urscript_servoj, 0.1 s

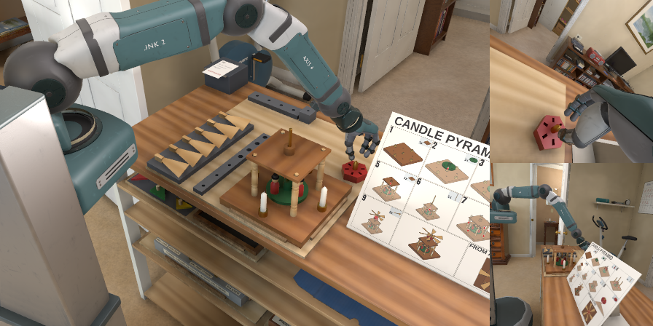R joints 41 74 68 -1 0, 595 -452 86, 2 -1 -100, 75 -67 2, 25, tips 15 27 124, 24 67 125, 6 67 125. Torso joints 810. Base. Camera -418 -545 843, 72 30 -63, 38 -92 -1
servoj([0.7240, 1.2929, 1.1939, -0.0113, 0.0056])
rq_move(189)
set_thumb([0.015, 0.027, 0.124])
set_index([0.024, 0.067, 0.125])
set_middle([0.006, 0.067, 0.125])
set_torso([0.810])
set_base([0.000, 0.000, 0.0000])

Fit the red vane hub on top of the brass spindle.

servoj([0.7240, 1.3032, 1.1859, -0.0137, 0.0023])
set_middle([0.007, 0.068, 0.125])
set_base([0.000, 0.000, 0.0004])
